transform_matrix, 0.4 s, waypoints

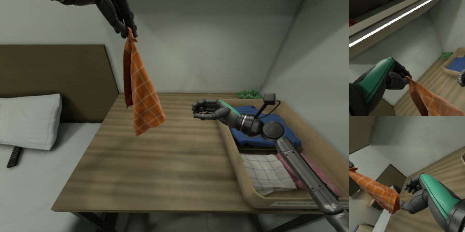R 520 -77 993, -1 99 -11, 100 1 -1, 34, tips 15 22 124, 21 71 125, 4 71 125, -13 72 122, -27 74 110. L 568 116 1214, 34 -32 -89, -80 39 -45, 0, tips 12 -46 123, 21 -53 126, 2 -51 125, -13 -47 122, -28 -49 110. Base. Head 0 32. Camera 154 0 1283, 76 0 -65, 0 -100 0
right matrix: 0.007 1.000 -0.011 0.520 0.107 0.011 0.994 -0.077 0.994 -0.008 -0.107 0.993; gripper: 0.034; thumb: 0.015 0.022 0.124; index: 0.021 0.071 0.125; middle: 0.004 0.071 0.125; ring: -0.013 0.072 0.122; little: -0.027 0.074 0.110
left matrix: -0.487 -0.804 0.340 0.568 -0.865 0.391 -0.315 0.116 0.121 -0.448 -0.886 1.214; gripper: 0.000; thumb: 0.012 -0.046 0.123; index: 0.021 -0.053 0.126; middle: 0.002 -0.051 0.125; ring: -0.013 -0.047 0.122; little: -0.028 -0.049 0.110
base: 0.000 0.000 0.000
head: 0.000 0.559

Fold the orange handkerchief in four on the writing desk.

right matrix: 0.017 0.997 0.077 0.511 0.107 -0.079 0.991 -0.074 0.994 -0.008 -0.108 0.995; index: 0.021 0.072 0.125
left matrix: -0.296 -0.873 0.387 0.570 -0.950 0.224 -0.219 0.116 0.104 -0.432 -0.896 1.215; thumb: 0.020 -0.079 0.103; index: 0.019 -0.031 0.115; middle: 0.005 -0.040 0.119
